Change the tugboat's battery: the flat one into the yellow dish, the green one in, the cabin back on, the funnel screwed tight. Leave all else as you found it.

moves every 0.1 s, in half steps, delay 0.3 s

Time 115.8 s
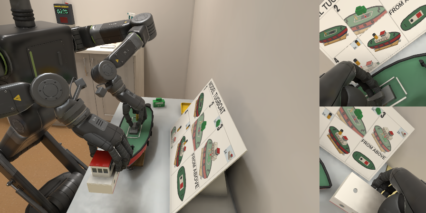C530 R473595349500600500600500495051t515512624i521578625m504578625r487578621l473577610e380550310 L481610411500600500400500505008t515466625i524443626m506443625r490460561l479460555e485532481

L498440504r500499497l500500498
L498440504
L505442509500502500500
L519448523500506500500r500499499l500499499
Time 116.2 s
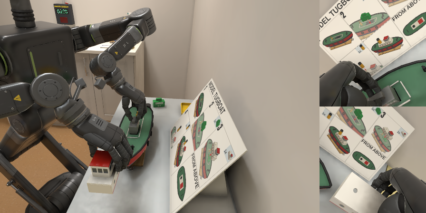C530 R473595349500600500600500495051t515512624i521578625m504578625r487578621l473577610e380550310 L481600411500600500400500505007t515466625i524444626m506443625r490460558l479460553e484526482

L537460546500510500500
L559486572500516500500e501500607
L574510589500522500500r499499499l500499500e498518625
L583524597500524500500e491528637
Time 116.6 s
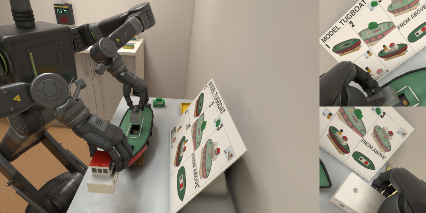C530 R473594348500600500600500495051t515512624i521578625m504578625r487578621l473577610e380550310 L485590415500600500400500509007t514466625i524444626m506443625r490458557l479459551e483522491

L581526597500524500500e482536627
L581526597500524500500e474542621
L582524595498524499500e465540615
L582524595498524499500e460536601
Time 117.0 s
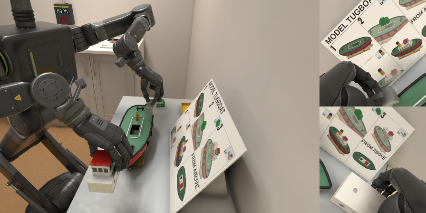C530 R473594349500600500600500495051t515512624i521578625m504578625r487578621l473577610e380550310 L501594433499600500403499524007t514466625i524444626m506443625r490458556l478458551e482527517

L580524594501524498500e460532585
L579524596501524498500e463534569
L582524595501524498500e465528559
L580526594498524499500e471526544
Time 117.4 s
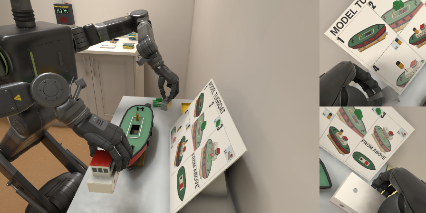C530 R473594349500600500600500495051t515512624i521578625m504578625r487578621l473577610e380550310 L517600452499600500408499540007t514466625i524444626m506443625r490458556l478458551e475534537

L582524595498524499500e478524532
L582522595501526498500e487522521
L575526590501524498500e497524507
Rt498520497i499490499r501497500 L561536573501520498500e505524498
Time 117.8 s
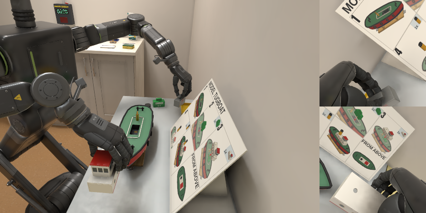C530 R473595349500600500600500495051t515512624i521578625m504578625r487578621l473577610e380550310 L534605471499600499416500554007t514466625i524444626m506443625r490458556l478458551e469540547

L543546553501514498500
L522546526501508498500
L505534509
L498516499
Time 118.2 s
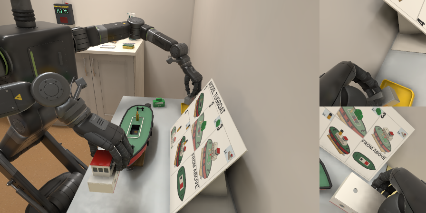C530 R473594349500600500600500495051t514512624i520578625m504578625r488578622l473577610e380550310 L547613486499600500424500565007t514466625i524444626m506443625r490458556l478458551e469545547

L496502498
hold
hold
hold
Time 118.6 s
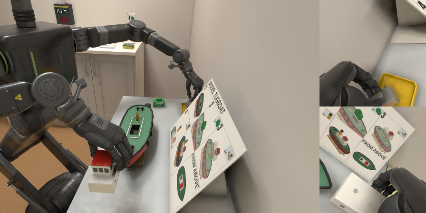C530 R473594349500600500600500495051t514512624i520578625m504578625r488578622l473577609e380550310 L548618487500600500425500566007t514466625i524444626m506443625r490458556l478458551e470547546

Rt501520497m501493498
hold
L495496496
Lt503487496m500505498
L497496497
hold
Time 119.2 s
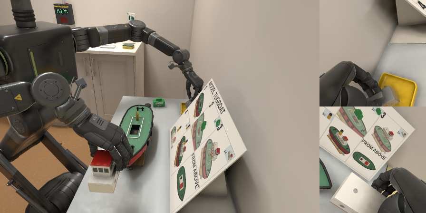C530 R473594349500600500600500495051t515512624i520578625m504578625r488578622l473577609e380550310 L548618487500600500425500566007t514466625i524444626m506443625r490458556l478458551e470547546

hold
hold
L499498497498500499500
L497502497
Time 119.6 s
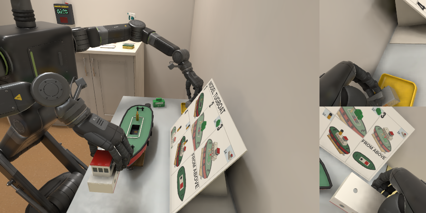C530 R473594349500600500600500495051t515512624i520578625m504578625r488578622l473577609e380550310 L548618486500600500425500566008t515466625i524444626m506443625r490458556l478458551e470547546

L497510497
L498518499
L498522499
L498520499
L498514499
